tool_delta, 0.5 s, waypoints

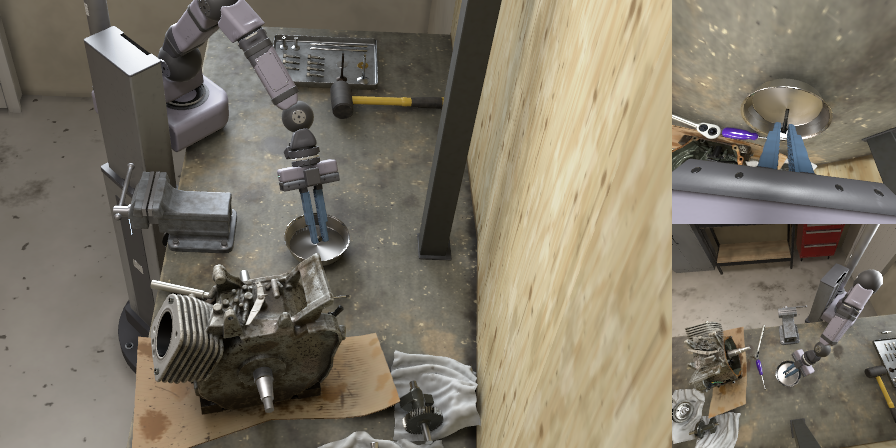R 21 1450 1340, 20 77 -61, 95 0 32, 13. Camera 1504, 3 72 69, 100 -4 0

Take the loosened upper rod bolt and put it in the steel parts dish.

R513500515500500500497
